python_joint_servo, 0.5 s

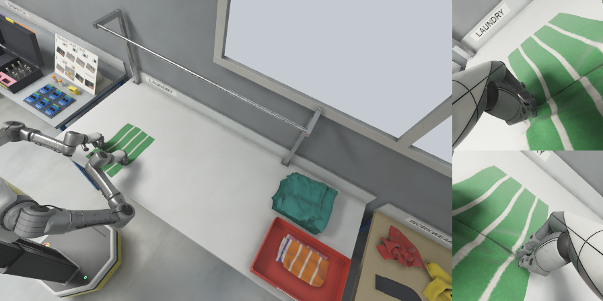R joints 34 30 -59 114 8 -91 74, 582 -82 23, 1 1 -100, 100 -6 1, 0, tips 17 41 135, 26 54 136, 2 53 134, -11 50 131. L joints 42 41 -68 116 16 -80 79, 593 106 21, 1 0 -100, -100 6 -1, 0, tips 17 -41 135, 25 -55 136, 2 -54 135, -11 -49 131. Torso joints 732. Base. Camera 185 -933 1461, 50 20 -84, 51 -85 11
right.servo_j([0.593, 0.518, -1.021, 1.995, 0.143, -1.587, 1.297])
right.gripper.move(0.000)
right.move_thumb(0.017, 0.041, 0.135)
right.move_index(0.026, 0.054, 0.136)
right.move_middle(0.002, 0.053, 0.134)
right.move_ring(-0.011, 0.050, 0.131)
left.servo_j([0.731, 0.710, -1.189, 2.019, 0.277, -1.395, 1.370])
left.gripper.move(0.000)
left.move_thumb(0.017, -0.041, 0.135)
left.move_index(0.025, -0.055, 0.136)
left.move_middle(0.002, -0.054, 0.135)
left.move_ring(-0.011, -0.049, 0.131)
torso.move(0.732)
base.move(0.000, 0.000, 0.000)

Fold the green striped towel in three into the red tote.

right.servo_j([0.629, 0.529, -0.980, 2.059, 0.172, -1.644, 1.269])
right.move_thumb(0.023, 0.085, 0.110)
right.move_index(0.018, 0.029, 0.122)
right.move_middle(0.006, 0.042, 0.128)
right.move_ring(-0.011, 0.052, 0.132)
left.servo_j([0.760, 0.727, -1.147, 2.091, 0.299, -1.462, 1.372])
left.move_thumb(0.023, -0.086, 0.110)
left.move_index(0.018, -0.028, 0.122)
left.move_middle(0.006, -0.042, 0.128)
left.move_ring(-0.011, -0.051, 0.131)
